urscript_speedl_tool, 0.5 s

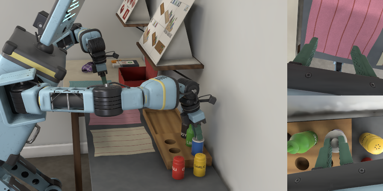R 217 681 1366, 27 96 10, 33 0 -94, 14. L -186 651 1859, 17 98 4, 17 1 -99, 66. Base. Camera 798, 0 35 93, 100 -1 0

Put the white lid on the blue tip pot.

speedl(in_tool([-0.002, 0.000, 0.006, 0.00, 0.01, 0.00]), a=5) # right
rq_move(129) # right
speedl(in_tool([0.000, 0.000, 0.000, 0.00, 0.00, 0.00]), a=5) # left
rq_move(101) # left
set_base([0.000, 0.000, 0.000])
